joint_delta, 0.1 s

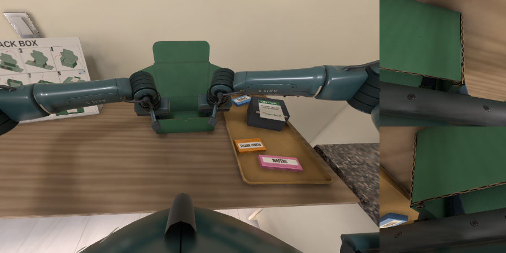R joints 101 31 -104 100 -111 70 -105, 553 -108 918, 49 1 -87, 1 100 1, 17. L joints 93 32 -94 103 -116 79 -105, 539 105 918, 48 2 -88, -2 100 1, 17. Torso joints 327. Base. Camera 109 -4 1261, 73 -3 -68, -5 -100 0

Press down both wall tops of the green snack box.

R506497501509487506515517 L502500499510486498509517 T499 B500500500
